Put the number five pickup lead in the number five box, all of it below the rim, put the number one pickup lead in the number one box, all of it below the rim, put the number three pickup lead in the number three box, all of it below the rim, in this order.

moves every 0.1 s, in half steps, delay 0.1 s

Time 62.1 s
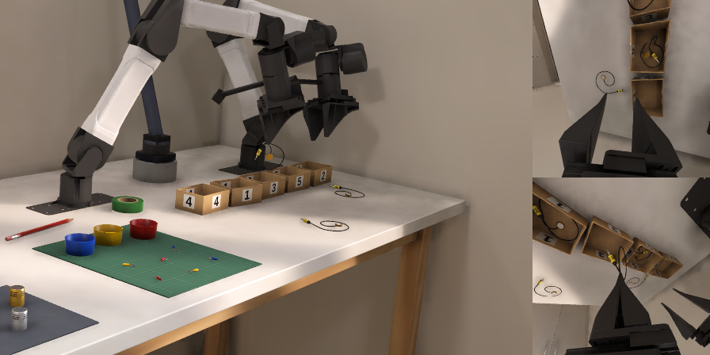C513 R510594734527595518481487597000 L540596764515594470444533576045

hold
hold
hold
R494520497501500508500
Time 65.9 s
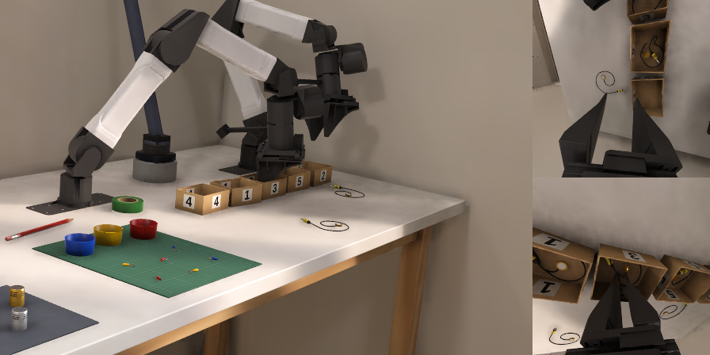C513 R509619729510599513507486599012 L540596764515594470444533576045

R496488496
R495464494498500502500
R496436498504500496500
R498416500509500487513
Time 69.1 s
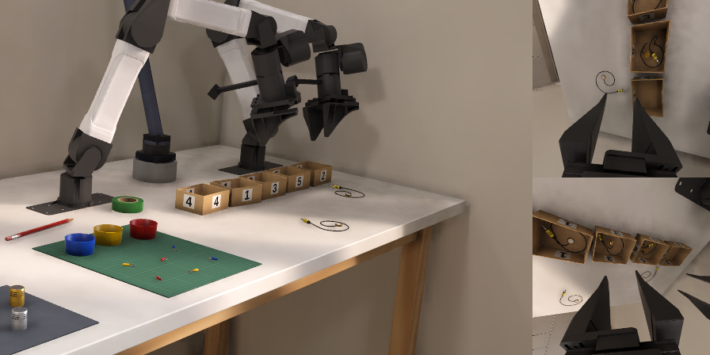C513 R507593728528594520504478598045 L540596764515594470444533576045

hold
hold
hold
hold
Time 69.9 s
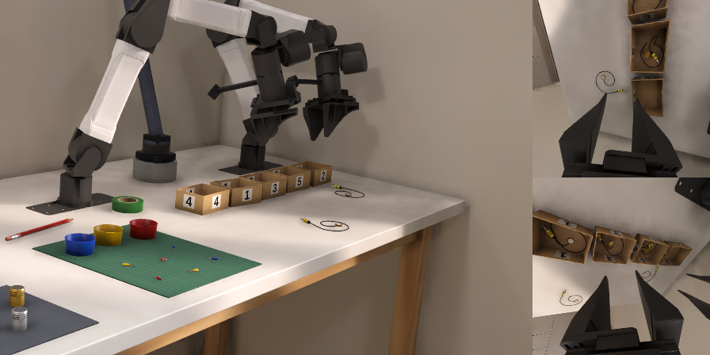C513 R507593728528594520504478598045 L540596764515594470444533576045

hold
hold
hold
hold
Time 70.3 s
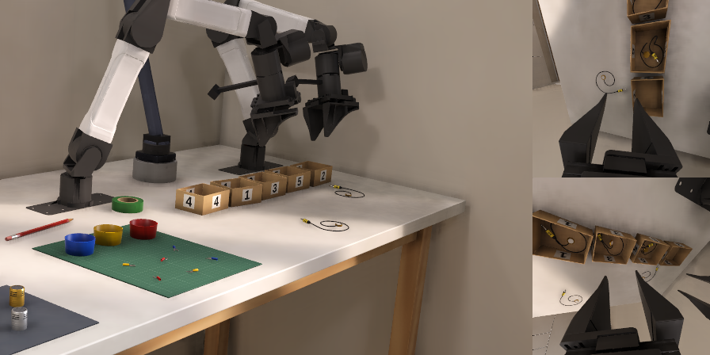C513 R507593728528594520504478598045 L540596764515594470444533576045

done
